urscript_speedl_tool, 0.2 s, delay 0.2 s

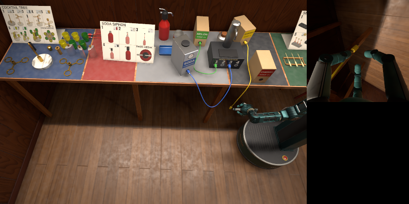R 730 1497 767, -30 83 47, -50 28 -82, 40, tips 0 -28 152, 24 14 152, -24 14 152. Base. Camera 2069, -1 87 49, 100 1 0

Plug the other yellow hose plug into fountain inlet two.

speedl(in_tool([0.010, -0.010, 0.132, -0.16, 0.01, 0.09]), a=5)
rq_move(186)
set_thumb([0.000, 0.000, 0.000])
set_index([0.000, 0.000, 0.000])
set_middle([0.000, 0.000, 0.000])
set_base([0.000, 0.000, 0.00])
